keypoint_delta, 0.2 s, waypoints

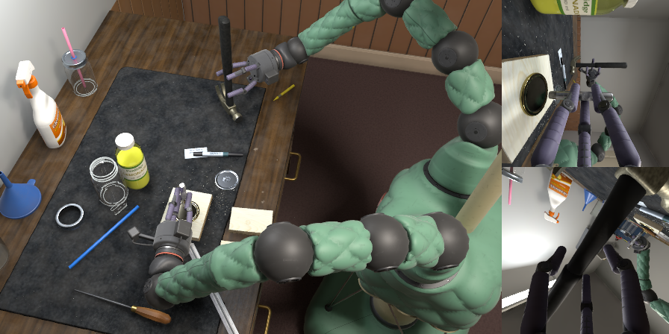R -63 977 998, -85 0 -53, 27 87 -42, 66. L -164 1013 639, 8 3 100, -48 -87 6, 22. Camera 1114, 0 81 58, 100 0 0

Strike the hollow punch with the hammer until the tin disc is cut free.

R497464499501499500501499500 L500500500511519498489480501
